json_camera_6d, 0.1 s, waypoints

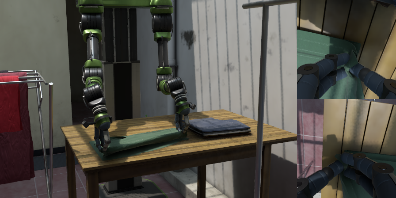R -193 207 1462, 1 98 19, -56 -15 82, 0, tips 0 -12 144, 12 0 145, -12 1 145. L 172 159 1749, 1 98 18, 49 15 -86, 0, tips 0 12 144, 12 -3 146, -12 -3 146. Base. Camera 1328, -1 -98 -18
{"right": {"position": [-0.193, 0.207, 1.462], "rotation": [-0.829, 0.114, -0.547, -0.559, -0.146, 0.816], "gripper": 0.000, "thumb": [0.000, -0.012, 0.144], "index": [0.012, 0.000, 0.145], "middle": [-0.012, 0.001, 0.145]}, "left": {"position": [0.172, 0.159, 1.749], "rotation": [0.871, -0.095, 0.483, 0.492, 0.151, -0.857], "gripper": 0.000, "thumb": [0.000, 0.012, 0.144], "index": [0.012, -0.003, 0.146], "middle": [-0.012, -0.003, 0.146]}, "base": [0.000, 0.000, 0.000]}

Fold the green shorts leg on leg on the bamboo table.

{"right": {"position": [-0.193, 0.211, 1.463], "rotation": [-0.829, 0.122, -0.545, -0.559, -0.197, 0.805], "gripper": 0.000, "thumb": [0.000, 0.012, 0.131], "index": [0.012, -0.018, 0.135], "middle": [-0.012, -0.017, 0.135]}, "left": {"position": [0.172, 0.161, 1.747], "rotation": [0.871, -0.117, 0.478, 0.491, 0.272, -0.828], "gripper": 0.000, "thumb": [0.000, -0.013, 0.130], "index": [0.012, 0.017, 0.134], "middle": [-0.012, 0.016, 0.135]}, "base": [0.000, 0.000, 0.000]}
